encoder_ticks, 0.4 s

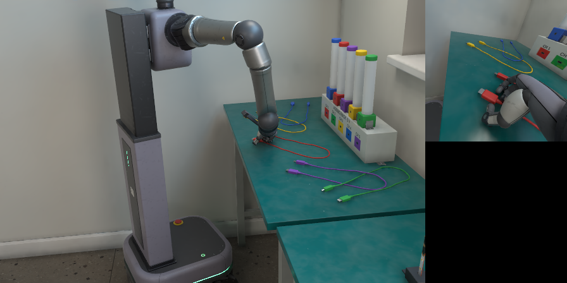R joints 117 71 -13 100 -140 39 60, 270 -290 -1, -23 51 -83, 92 40 0, 16, tips 14 19 90, 14 59 91, 5 37 62, -8 34 56. Torso joints 818. Base. Camera -521 -1649 653, 37 85 -38, 90 -42 -5
3375,2854,1901,3181,458,2494,2732,16,14,19,90,14,59,91,5,37,62,-8,34,56,818,0,0,2048

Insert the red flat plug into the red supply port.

3372,2856,1904,3180,458,2493,2732,8,14,23,90,15,53,91,5,37,62,-8,34,56,818,0,0,2048
